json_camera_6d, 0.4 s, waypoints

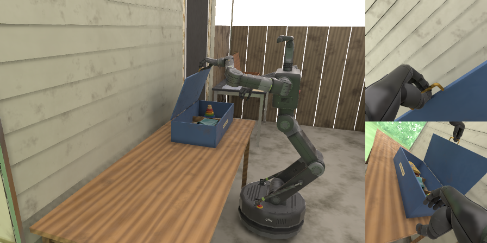R 556 -205 2539, -31 95 8, -76 -20 -62, 48, tips 15 15 125, 21 78 126, 4 79 126, -12 79 122, -27 82 109. L 147 -406 2188, -67 59 45, 66 75 -2, 0, tips 16 -42 122, 20 -51 123, 4 -51 123, -12 -53 121, -28 -55 109. Base. Camera 1572, 1 -95 -31
{"right": {"position": [0.556, -0.205, 2.539], "rotation": [0.569, 0.256, -0.781, -0.761, -0.196, -0.619], "gripper": 0.048, "thumb": [0.015, 0.015, 0.125], "index": [0.021, 0.078, 0.126], "middle": [0.004, 0.079, 0.126], "ring": [-0.012, 0.079, 0.122], "little": [-0.027, 0.082, 0.109]}, "left": {"position": [0.147, -0.406, 2.188], "rotation": [0.349, -0.282, 0.893, 0.657, 0.754, -0.019], "gripper": 0.000, "thumb": [0.016, -0.042, 0.122], "index": [0.020, -0.051, 0.123], "middle": [0.004, -0.051, 0.123], "ring": [-0.012, -0.053, 0.121], "little": [-0.028, -0.055, 0.109]}, "base": [0.000, 0.000, 0.000]}

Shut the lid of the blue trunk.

{"right": {"position": [0.555, -0.205, 2.539], "rotation": [0.569, 0.257, -0.781, -0.761, -0.196, -0.619], "gripper": 0.048, "thumb": [0.015, 0.015, 0.125], "index": [0.021, 0.078, 0.126], "middle": [0.004, 0.079, 0.125], "ring": [-0.012, 0.079, 0.122], "little": [-0.027, 0.082, 0.109]}, "left": {"position": [0.188, -0.385, 2.179], "rotation": [0.349, -0.287, 0.892, 0.666, 0.746, -0.021], "gripper": 0.000, "thumb": [0.018, -0.063, 0.113], "index": [0.020, -0.041, 0.119], "middle": [0.004, -0.050, 0.122], "ring": [-0.012, -0.051, 0.120], "little": [-0.027, -0.053, 0.109]}, "base": [-0.001, 0.000, 0.000]}
